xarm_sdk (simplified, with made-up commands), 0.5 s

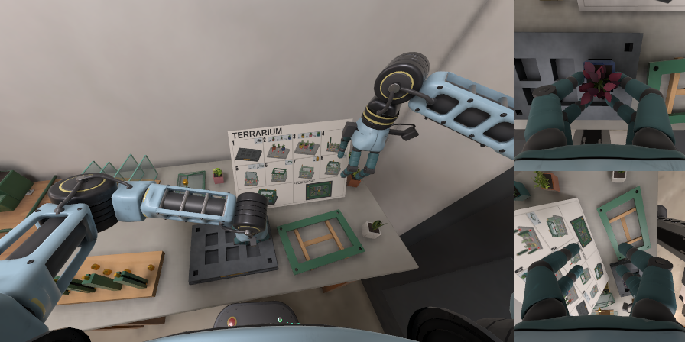R 442 -264 271, 0 1 -100, -98 20 0, 51, tips 19 -34 131, 19 34 131, -19 34 131, -19 -34 131. L 341 4 71, 16 2 -99, 10 -99 0, 34, tips 19 25 131, 19 -25 131, -19 -17 130, -19 17 130. Base. Head -3 51. Camera 130 -5 637, 63 -3 -77, -5 -100 0
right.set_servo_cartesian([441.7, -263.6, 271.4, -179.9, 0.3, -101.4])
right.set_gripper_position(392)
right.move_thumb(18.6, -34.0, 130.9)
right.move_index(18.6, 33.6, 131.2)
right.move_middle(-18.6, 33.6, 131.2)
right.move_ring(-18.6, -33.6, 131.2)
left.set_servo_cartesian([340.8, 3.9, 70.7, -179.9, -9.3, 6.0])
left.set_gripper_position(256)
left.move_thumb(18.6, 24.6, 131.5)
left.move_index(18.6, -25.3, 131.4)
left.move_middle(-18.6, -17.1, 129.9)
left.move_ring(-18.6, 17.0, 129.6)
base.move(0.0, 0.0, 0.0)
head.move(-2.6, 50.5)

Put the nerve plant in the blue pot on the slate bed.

right.set_servo_cartesian([441.6, -263.7, 271.4, -179.9, 0.2, -101.4])
right.set_gripper_position(396)
right.move_thumb(18.6, -33.7, 131.0)
right.move_index(18.6, 34.0, 131.2)
right.move_middle(-18.6, 34.0, 131.2)
right.move_ring(-18.6, -34.0, 131.2)
left.set_servo_cartesian([340.9, 4.0, 49.1, -179.9, -9.7, 6.0])
left.set_gripper_position(138)
left.move_thumb(18.6, 19.4, 130.4)
left.move_index(18.6, -15.9, 129.0)
left.move_middle(-18.6, -17.1, 130.0)
left.move_ring(-18.6, 17.1, 129.5)
base.move(-0.1, 0.1, 0.0)
